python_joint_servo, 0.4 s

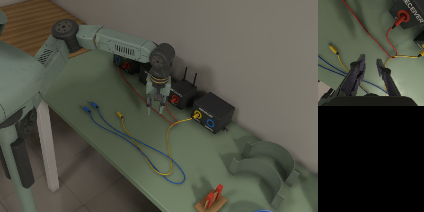R joints -15 107 82 102 75 95 65, 617 -299 79, 6 2 -100, 43 -90 1, 30. Torso joints 578. Base. Camera -264 -653 915, 71 27 -65, 45 -89 12
arm.servo_j([-0.258, 1.868, 1.424, 1.788, 1.309, 1.662, 1.139])
arm.gripper.move(0.030)
torso.move(0.578)
base.move(0.000, 0.000, 0.000)

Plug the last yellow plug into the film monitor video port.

arm.servo_j([-0.438, 1.928, 1.414, 1.992, 1.250, 1.650, 0.675])
